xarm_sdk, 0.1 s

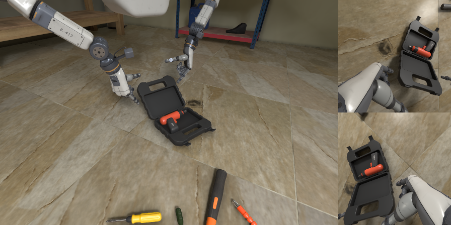R 167 -120 144, -29 80 -53, 45 -37 -81, 71, tips 15 -12 123, 15 104 124, 6 44 75, -10 40 66, -22 39 59. L 123 104 157, -30 -83 -47, -46 -31 83, 71, tips 15 12 123, 15 -104 124, 6 -44 74, -10 -40 66, -21 -39 60. Camera 763 -429 490, -64 51 -57, 61 79 2
right.set_servo_cartesian([166.7, -120.3, 143.5, -123.1, -14.6, 29.3])
right.set_gripper_position(630)
right.move_thumb(14.6, -12.4, 122.9)
right.move_index(14.9, 103.8, 124.3)
right.move_middle(6.0, 43.6, 74.7)
right.move_ring(-9.9, 40.1, 66.4)
right.move_little(-21.7, 38.7, 59.3)
left.set_servo_cartesian([122.9, 104.0, 156.5, 119.3, -16.7, -29.2])
left.set_gripper_position(630)
left.move_thumb(15.1, 12.0, 123.1)
left.move_index(15.2, -104.4, 124.1)
left.move_middle(6.0, -43.8, 73.9)
left.move_ring(-9.8, -40.0, 66.0)
left.move_little(-21.4, -39.1, 59.8)

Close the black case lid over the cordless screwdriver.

right.set_servo_cartesian([132.4, -123.2, 152.3, -119.8, -16.1, 29.4])
right.set_gripper_position(633)
right.move_thumb(14.6, -12.5, 123.2)
right.move_index(14.8, 105.4, 124.1)
right.move_middle(5.8, 43.4, 74.4)
right.move_ring(-10.2, 40.3, 66.2)
right.move_little(-21.5, 38.8, 59.3)
left.set_servo_cartesian([122.9, 103.9, 156.5, 119.4, -16.7, -29.2])
left.set_gripper_position(632)
left.move_thumb(14.9, 11.9, 123.1)
left.move_index(14.8, -105.9, 123.4)
left.move_middle(6.0, -43.8, 74.0)
left.move_ring(-9.8, -40.0, 65.5)
left.move_little(-21.2, -39.1, 59.4)
